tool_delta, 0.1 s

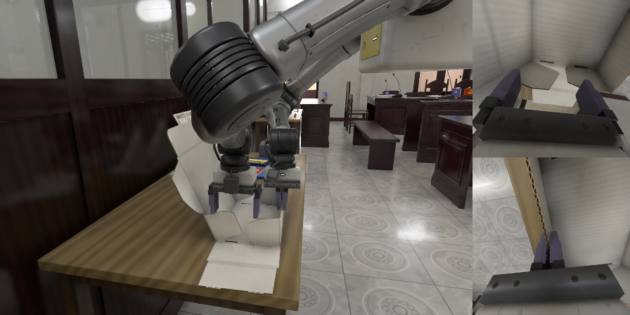R 117 331 737, -3 99 -17, -98 1 20, 3. L -10 300 649, -2 100 0, 97 2 -23, 94. Base. Camera 1172, -1 26 97, 100 3 0

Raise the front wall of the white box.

R499502503498501503497 L499518507497501500481 B500500500
